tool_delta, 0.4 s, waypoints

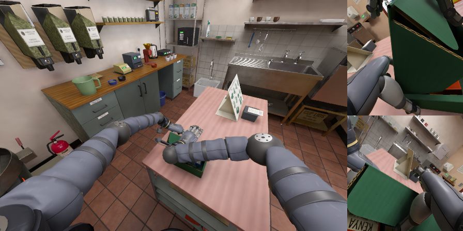R 89 538 423, 29 87 41, 51 -50 70, 96, tips 15 -36 106, 21 130 107, 4 131 108, -13 131 104, -31 125 83. L 42 637 508, 21 97 -12, -98 22 4, 96, tips 16 13 123, 24 -100 126, 6 -106 125, -10 -41 66, -21 -39 59. Base. Camera 695, 0 64 77, 100 0 0

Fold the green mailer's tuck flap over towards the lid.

R500500500500500500500t500501501i500500501m500500500r500500500l500500500 L501503502499500501486t500494501i501509502m500500500r500500500l500500500 B500500500
